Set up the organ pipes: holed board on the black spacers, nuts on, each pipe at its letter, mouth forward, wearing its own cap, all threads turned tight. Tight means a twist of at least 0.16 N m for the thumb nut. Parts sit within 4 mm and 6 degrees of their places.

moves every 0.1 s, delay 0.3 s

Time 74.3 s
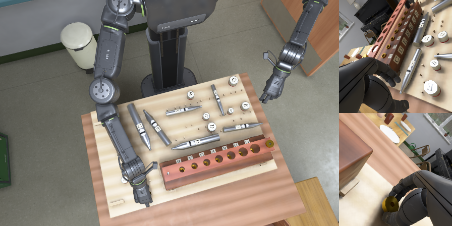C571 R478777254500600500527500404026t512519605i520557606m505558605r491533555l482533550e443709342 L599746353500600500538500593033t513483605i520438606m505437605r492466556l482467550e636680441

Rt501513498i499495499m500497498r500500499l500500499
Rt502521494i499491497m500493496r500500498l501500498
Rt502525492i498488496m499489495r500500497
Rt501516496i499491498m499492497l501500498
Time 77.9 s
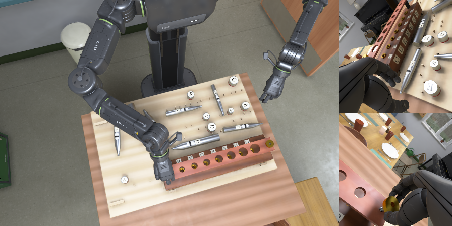C571 R500739273500600500527500404022t511520604i520555605m504554605r492536547l482535543e431691341 L599746353500600500538500593033t513483605i520438606m505437605r492466556l482467550e636680441

hold
hold
Ri498491498
hold
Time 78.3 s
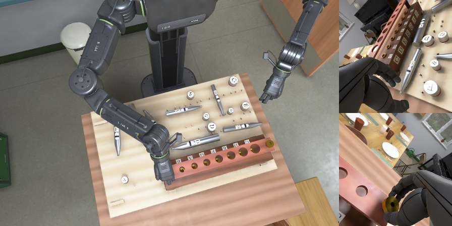C571 R500741273500600500527500404022t511520604i520555605m506555605r492536547l482535543e432692341 L599746353500600500538500593033t513483605i520438606m505437605r492466556l482467550e636680441

hold
R499503501
R499506501
R499506501
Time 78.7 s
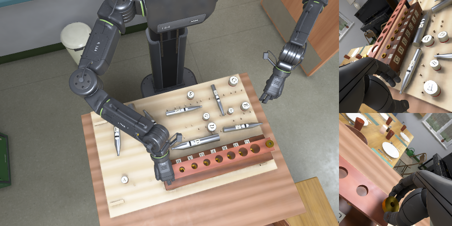C571 R500742273500600500527500404023t512520604i520555606m506555605r492536547l482535543e432693341 L599746353500600500538500593033t513483605i520438606m505437605r492466556l482467550e636680441

hold
Rt503517496i499490497m499492497
Rt503519495i498489496m499491497
Rt504521494i498488496m499490496
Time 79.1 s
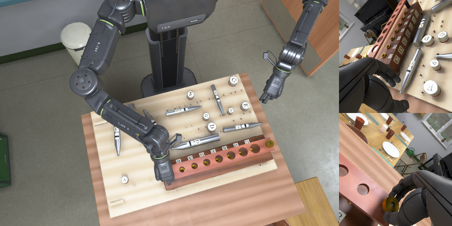C571 R500743273500600500527500404023t512520604i520555606m506555605r492536547l482535543e432693341 L599746353500600500538500593033t513483605i520438606m505437605r492466556l482467550e636680441

Rt504522493i498488496m500489496
Rm500490496 L499498499500498500500t500504500i500496500m500496500
L499496494500495500500
L499493487500490500500
L499490480500484500500t500502500
L499488474500479500500
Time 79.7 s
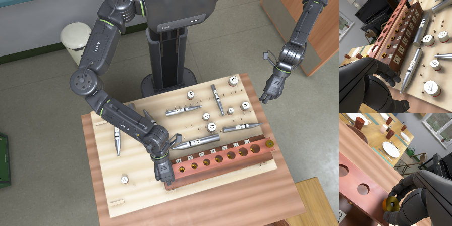C571 R500743273500600500527500404022t512520604i520555605m505554605r492536547l482535543e432693341 L599745353500600500537500593037t513485605i520436606m506435605r492466556l482467550e636680441

L499486471500477500500
L499485469499476500500
L499485469499476500500
L498486469499476499500
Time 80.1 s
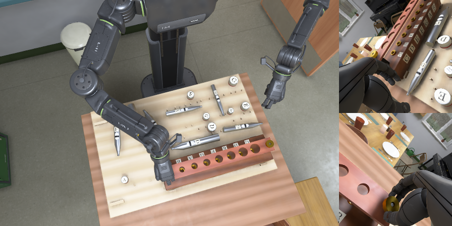C571 R500743273500600500527500404022t512520604i520555605m505554605r492536547l482535543e432693341 L599742346500600500519500598041t513488605i520434606m506433605r492466556l482467550e636678435

L499486469500475499500e489488461
L498487469500475500500
L499486469499475500500
L499487469499476500500
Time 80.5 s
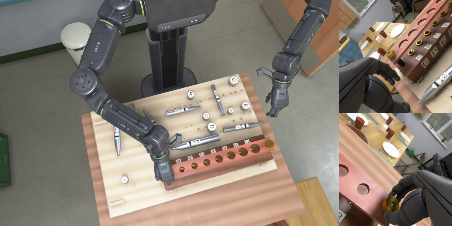C571 R500743273500600500527500404022t512520604i520555605m505554605r492536547l482535543e432693341 L599738335500600500491500600041t513488605i520434606m506433605r492466556l482467550e634676424

R500500502 L499487469499476499500
L499488469500476499500
L498489468500476500500
L498490468500476500500
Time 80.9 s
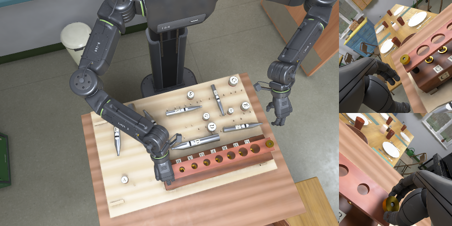C571 R500743273500600499527500404022t512520604i520555605m505554605r492536547l482535543e432693341 L599733324499600500463500593041t513488605i520434606m506433605r492466556l482467550e630672412

L499492468500476500500e470492460
L499495468499476499500e466490460
L499499469499476499500e463490461
L499503474499479499500e465494466
